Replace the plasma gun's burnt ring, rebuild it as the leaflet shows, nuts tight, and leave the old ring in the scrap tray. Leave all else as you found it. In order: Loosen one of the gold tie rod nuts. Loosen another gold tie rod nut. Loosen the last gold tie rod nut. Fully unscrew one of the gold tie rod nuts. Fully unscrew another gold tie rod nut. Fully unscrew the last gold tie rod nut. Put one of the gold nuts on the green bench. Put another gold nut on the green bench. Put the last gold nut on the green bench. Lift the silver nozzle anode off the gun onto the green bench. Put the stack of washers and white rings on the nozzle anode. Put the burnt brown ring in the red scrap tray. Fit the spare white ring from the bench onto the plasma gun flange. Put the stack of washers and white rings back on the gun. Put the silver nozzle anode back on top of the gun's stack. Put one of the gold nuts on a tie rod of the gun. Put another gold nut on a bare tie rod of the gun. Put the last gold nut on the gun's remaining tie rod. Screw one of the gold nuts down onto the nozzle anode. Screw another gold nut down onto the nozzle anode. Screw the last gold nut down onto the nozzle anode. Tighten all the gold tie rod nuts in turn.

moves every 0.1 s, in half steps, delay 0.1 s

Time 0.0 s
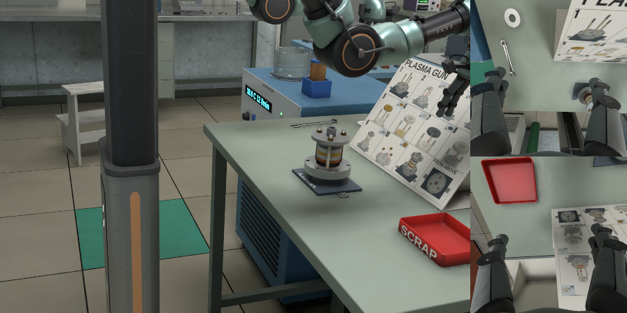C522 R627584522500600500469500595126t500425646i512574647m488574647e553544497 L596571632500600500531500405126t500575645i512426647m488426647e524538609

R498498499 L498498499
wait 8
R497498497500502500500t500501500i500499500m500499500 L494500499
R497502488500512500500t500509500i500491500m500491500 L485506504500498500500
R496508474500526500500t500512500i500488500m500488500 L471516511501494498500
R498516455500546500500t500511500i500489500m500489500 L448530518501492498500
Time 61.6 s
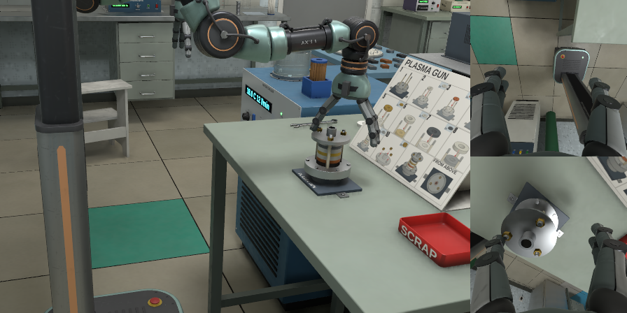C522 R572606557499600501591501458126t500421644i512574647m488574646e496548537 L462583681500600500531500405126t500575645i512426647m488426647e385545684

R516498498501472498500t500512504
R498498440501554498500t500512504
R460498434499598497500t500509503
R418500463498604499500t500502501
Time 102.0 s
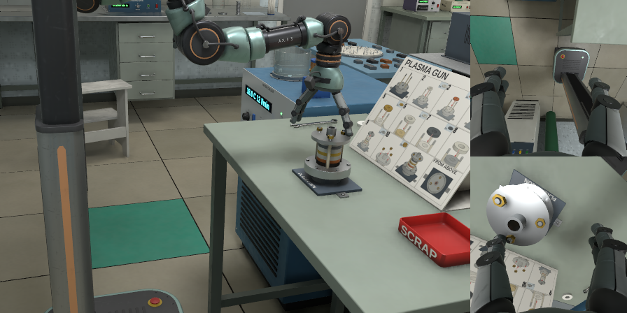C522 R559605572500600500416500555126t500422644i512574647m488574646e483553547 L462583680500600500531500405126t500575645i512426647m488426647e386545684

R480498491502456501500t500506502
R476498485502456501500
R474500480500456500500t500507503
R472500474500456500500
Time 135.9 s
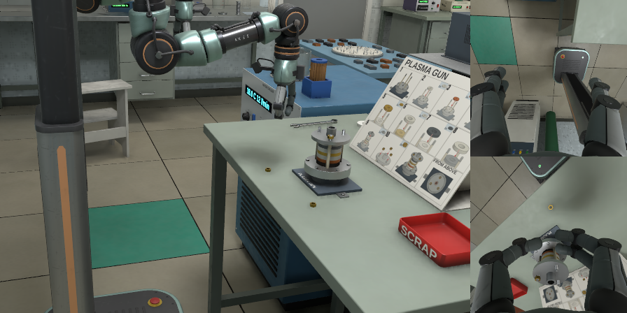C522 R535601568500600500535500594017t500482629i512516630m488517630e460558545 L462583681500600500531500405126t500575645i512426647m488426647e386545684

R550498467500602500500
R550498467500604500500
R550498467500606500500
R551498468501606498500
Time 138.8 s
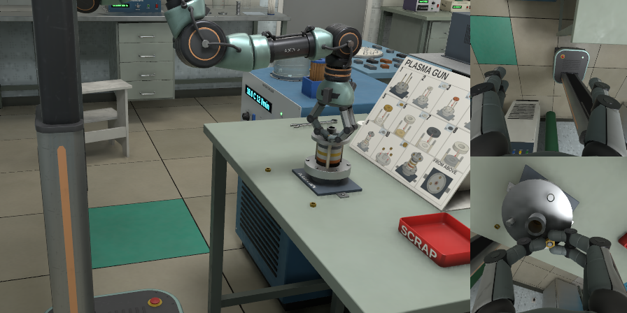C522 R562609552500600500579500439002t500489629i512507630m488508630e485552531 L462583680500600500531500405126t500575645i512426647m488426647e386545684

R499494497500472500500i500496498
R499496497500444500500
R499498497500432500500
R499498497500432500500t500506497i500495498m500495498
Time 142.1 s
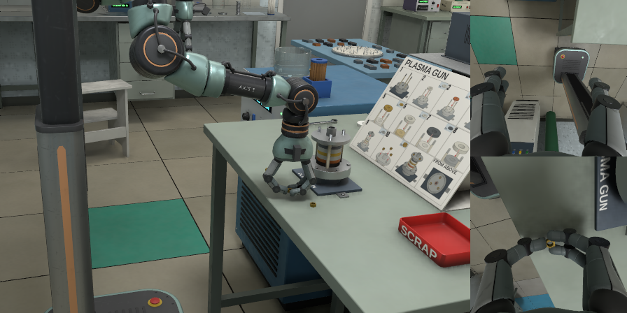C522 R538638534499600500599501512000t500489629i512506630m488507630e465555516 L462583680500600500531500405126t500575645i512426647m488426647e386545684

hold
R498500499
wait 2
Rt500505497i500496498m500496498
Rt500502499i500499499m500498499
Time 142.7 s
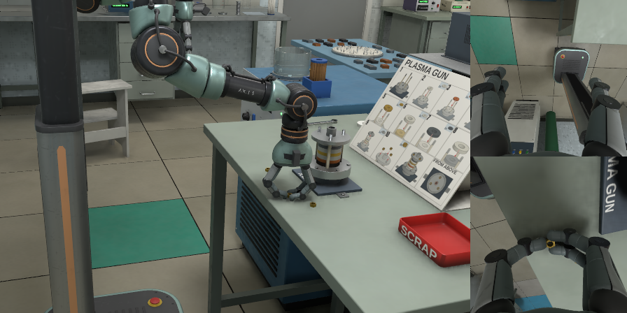C522 R538640533500600500599500513000t500489629i512506630m488507630e465555516 L462583680500600500531500405126t500575645i512426647m488426647e386545684

Rt500499500i500501500m500501500
Rt500498500i500502500m500502500
Rt500497500i500503500m500503500
Rt500496500i500504500m500504500
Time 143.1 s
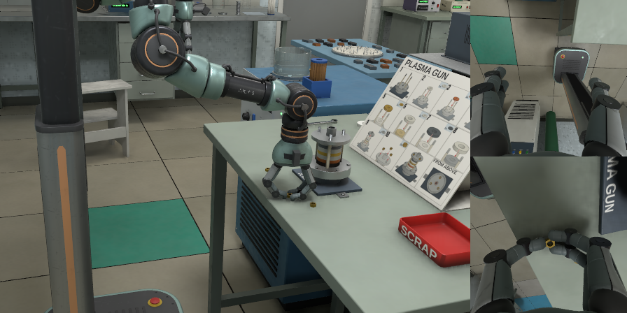C522 R538640533500600500599500512004t500488629i512508630m488509630e465555516 L462583680500600500531500405126t500575645i512426647m488426647e386545684

Rt500494500i500509500m500508500
Ri500508500
Rt500498500
Ri500502500m500502500
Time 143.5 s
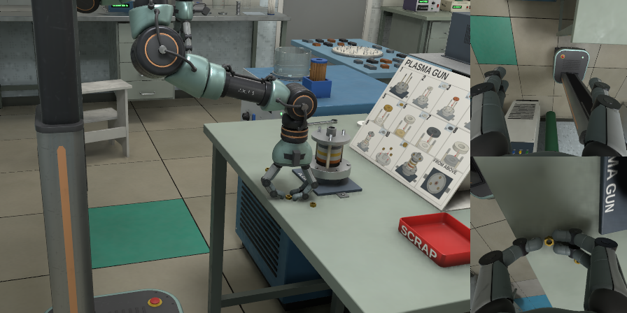C522 R538640533500600500599500512017t500482629i512516630m488516630e465555516 L462583680500600500531500405126t500575645i512426647m488426647e386545684

R498496499
R498480499
R498462499
R498452499
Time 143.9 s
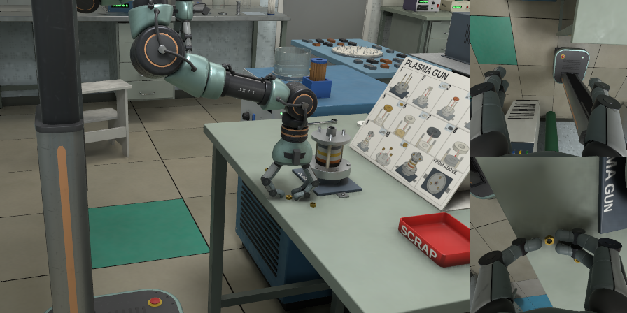C522 R538637533500600500599500513018t500482629i512517630m488517630e464554515 L462583680500600500531500405126t500575645i512426647m488426647e386545684

R498454499
R498472499
hold
R498498499
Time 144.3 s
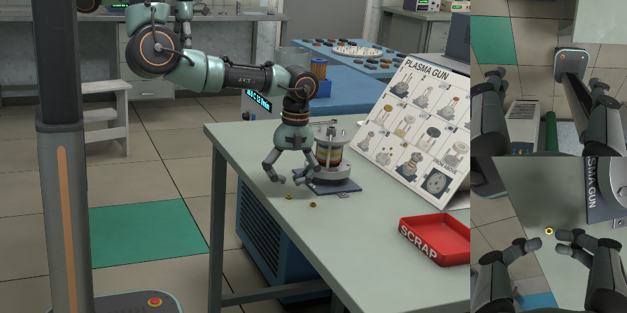C522 R538630533500600500599500513018t500482629i512517630m488517630e464554512 L462583680500600500531500405126t500575645i512426647m488426647e386545684

hold
Rt500500501
Rt500494507i500506507m500506507
Rt500477516i500524516m500524516
Rt500458517i500544517m500544517
Rt500455510i500550509m500549509
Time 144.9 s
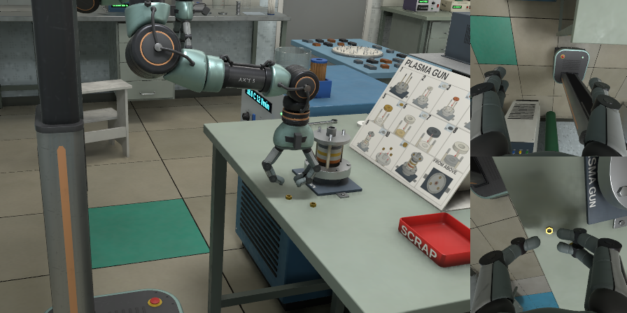C522 R538630533499600500599500512031t500476636i512523638m488524638e464554512 L462583680500600500531500405126t500575645i512426647m488426647e386545684

Rt500463501
Rm500519498
hold
Rt500497499
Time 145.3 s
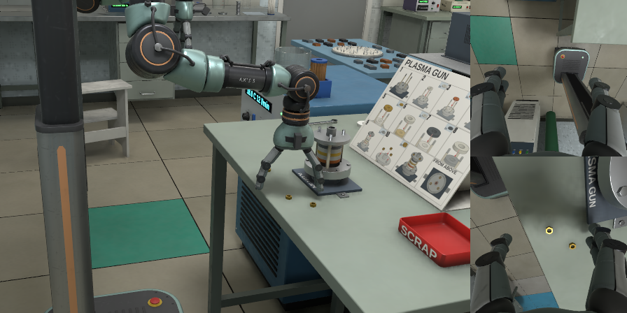C522 R538630533499600500599500512126t500427646i512572647m488573647e464554512 L462583680500600500531500405126t500575645i512426647m488426647e386545684

R498496499t500504500i500496500m500496500
R498478499t500514500i500488500m500488500
R498454499t500513500
R498420499t500510499i500490499m500490499
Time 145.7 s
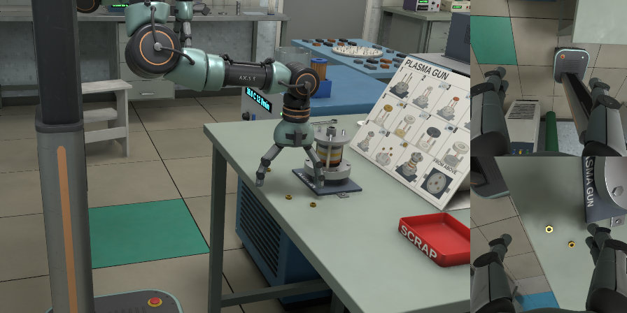C522 R538625533500600500599500513110t500437646i512563647m488564647e463553510 L462583680500600500531500405126t500575645i512426647m488426647e386545684

R498394499t500506499i500490499m500490499
R501396503t500505500i500489500m500489500
R507408510500498500500t500505500i500488500m500488500
R521430522500494500500t500506500i500488500m500488500
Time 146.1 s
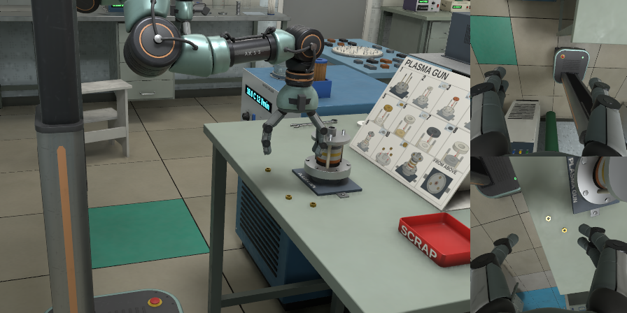C522 R539604534500600500599500513092t500443645i512551647m488552647e466549503 L462583680500600500531500405126t500575645i512426647m488426647e386545684

R535454535500492500500t500507500i500488500m500488500
R551474553502488501500t500508500i500488500m500488500
R565488571501484503500t500508500i500488500m500488500
R577494583499482502500t500509500i500488500m500488500
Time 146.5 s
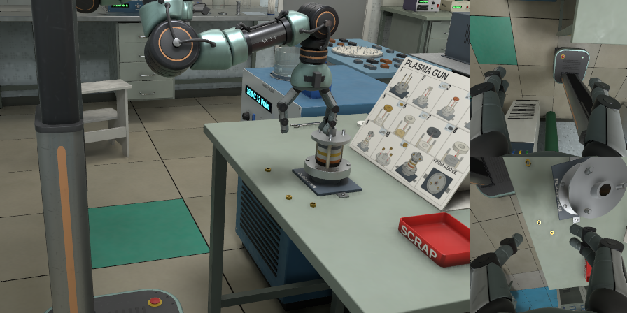C522 R548597543500600501598500520072t500451645i512539647m488540647e473552511 L462583680500600500531500405126t500575645i512426647m488426647e386545684

R577498583498482499500t500509500i500489500m500488500
R559498564499486497500t500509500i500495500m500495500
R537496541501490498500t500512500i500496500m500495500
R516496518501494498500t500512500
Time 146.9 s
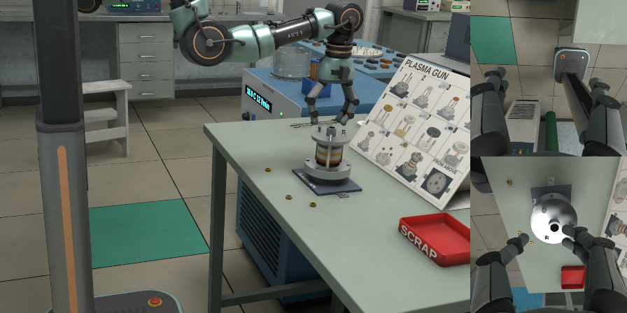C522 R563597560499600500595501532049t500463646i512528647m488529647e488551536 L463584681499600500531500405126t500575645i512426647m488426647e385545684

Rt500501500i500497500
Rt500504499i500494499m500494499
R498500499t500501500i500499500m500499500
Rt500508499i500497499m500496499
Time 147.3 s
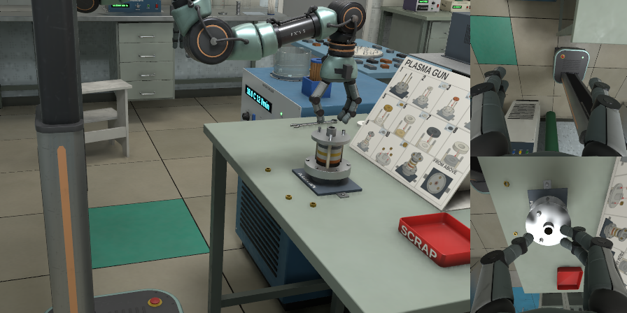C522 R564597560500600500594500533039t500469645i512524646m488525646e489551537 L462583680500600500531500405126t500575645i512426647m488426647e385545684

Rt500502500i500502500m500502500
Rt500502500i500499500m500499500
Ri500502501m500502501
hold
Ri500502500
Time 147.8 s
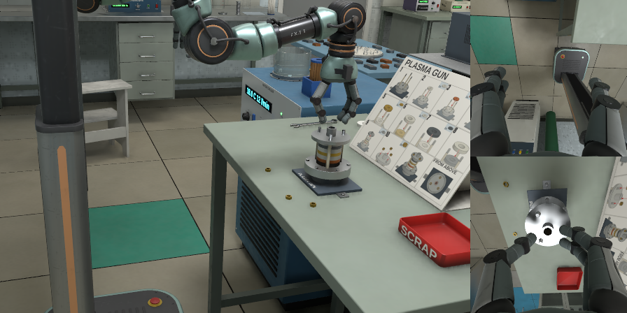C522 R564597560500600500594500533037t500472645i512526647m488526647e489551537 L462583680500600500531500405126t500575645i512426647m488426647e385545684

Rm500501500
hold
R498506499
R498514499
R496522498
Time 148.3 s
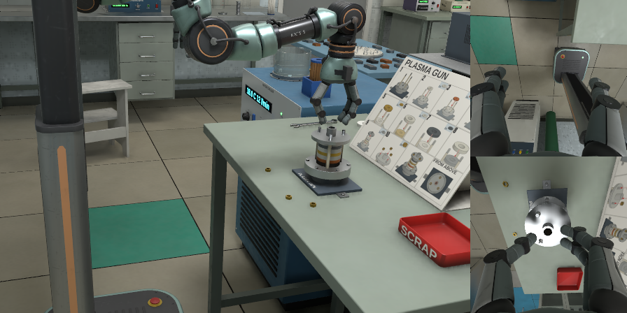C522 R564598560500600500594500533037t500472645i512526646m488526647e489551537 L462583680500600500531500405126t500575645i512426647m488426647e385545684

R496522498
R498522499
R498518499
hold
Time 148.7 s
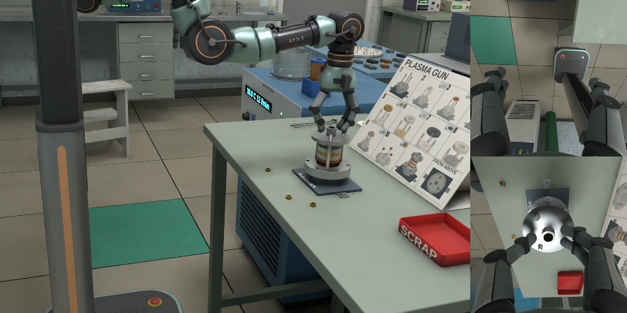C522 R564604560500600500594500533037t500472645i512526646m488526647e488552537 L462583680500600500531500405126t500575645i512426647m488426647e385545684

R499500497
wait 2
Rt500503500i500496500m500495499
Rt500504500
Rt500504500i500496500m500495500
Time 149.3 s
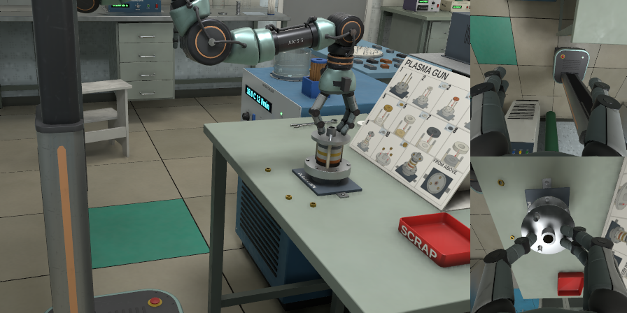C522 R564604560500600500594500533035t500473645i512525646m488525647e488552537 L462583680500600500531500405126t500575645i512426647m488426647e385545684

Rt500504500i500496500m500496500
Rt500504500i500496500m500496500
Rt500504500i500496500m500495500
Rt500504500i500496500m500496500
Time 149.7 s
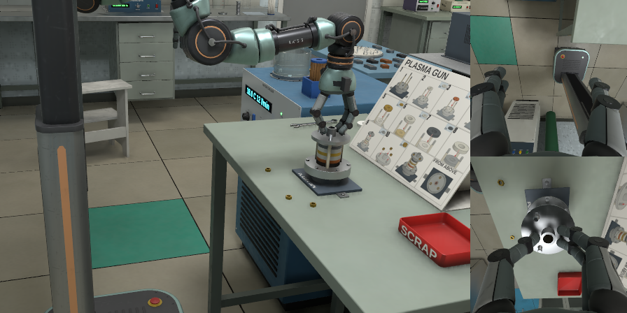C522 R564604560500600500594500533024t500479645i512520646m488519646e488552537 L462583680500600500531500405126t500575645i512426647m488426647e385545684

Rt500504500i500496500m500496500
Rt500499500i500496500m500495500
Ri500496500
Ri500496500m500496500
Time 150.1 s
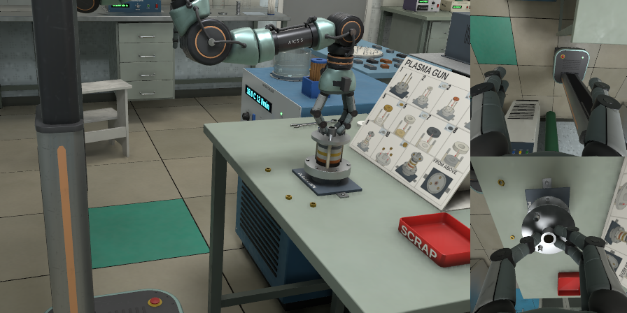C522 R564604560500600500594500533019t500479645i512516646m488514646e488552537 L462583680500600500531500405126t500575645i512426647m488426647e385545684

Ri500496500m500495500
Ri500495500m500495500
Ri500499500m500499500
Rt500510497i500493497m500493497
Rt500520492i500486493m500486493
Rt500526488i500481490m500481490
hold
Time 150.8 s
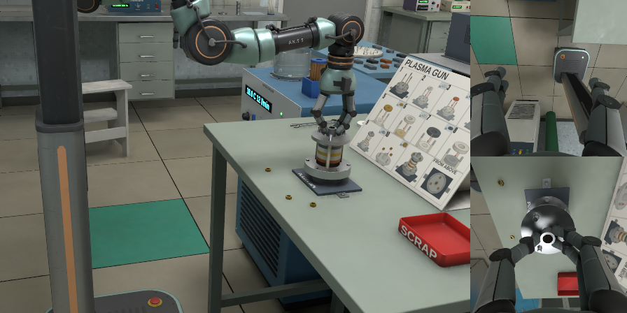C522 R564604560500600500594500533012t500482644i512512646m488510646e488552537 L462583680500600500531500405126t500575645i512426647m488426647e385545684

R498496499i500481491m500481491
R498490499
R498484499
R498478499
R498474499
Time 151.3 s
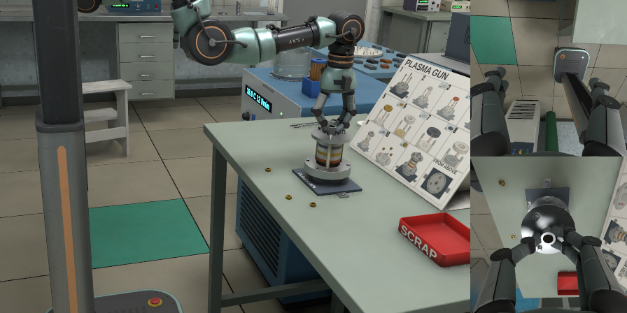C522 R564602560500600500594500533012t500482644i512512646m488510646e488552537 L463583680499600500531500405126t500575645i512426647m488426647e385545684

R498466499
R498466499
R497476501
hold
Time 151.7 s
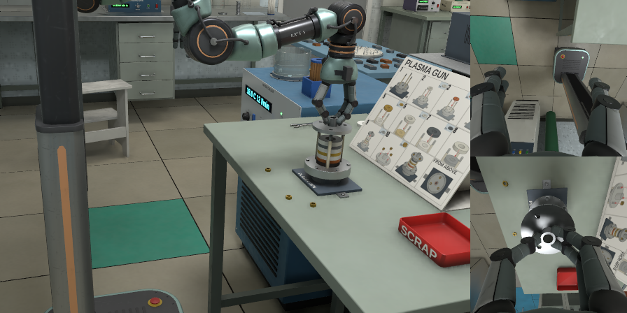C522 R564597560500600500594500533012t500482644i512512646m488509646e489551537 L462583680500600500531500405126t500575645i512426647m488426647e385544684

R498496499
hold
R500496496
R504494482
R509494460
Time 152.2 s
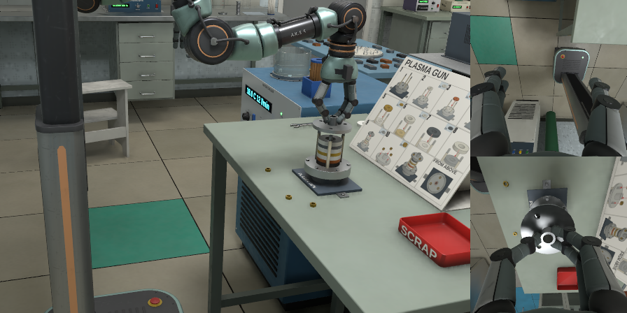C522 R564597559500600501594500533012t500482644i512512646m488509646e489551535 L462583680500600500531500405126t500575645i512426647m488426647e385545684

R519496428
R530498399
R536498387
R534498390
